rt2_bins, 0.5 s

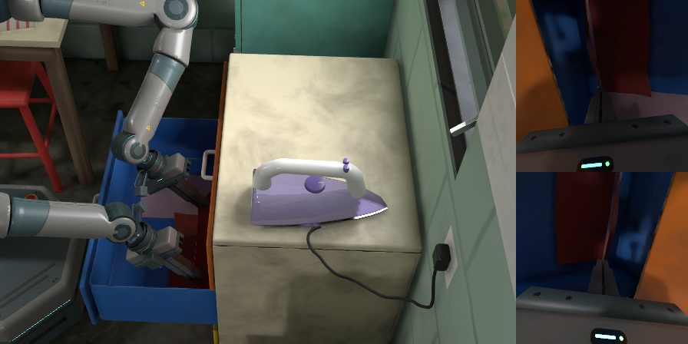R 751 262 732, 42 42 -80, 57 57 59, 2. L 600 411 733, 43 43 -79, -56 -56 -61, 2. Camera 1484 -237 2200, -46 44 -78, 68 73 1

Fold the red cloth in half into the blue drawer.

0 108 114 95 104 152 127 255 109 113 94 102 152 126 252
